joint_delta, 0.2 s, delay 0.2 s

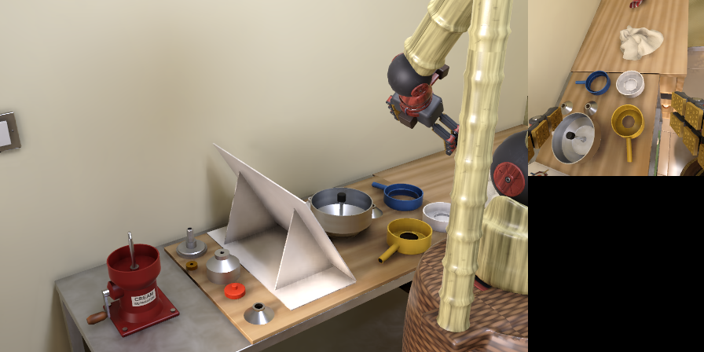R joints -7 -23 39 130 -85 39 -27, 439 -126 1152, 46 -57 -68, -88 -38 -28, 132. Torso joints 318. Camera -569 737 1656, 82 -37 -43, -43 -90 -3

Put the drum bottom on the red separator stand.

R347578489438568552491458
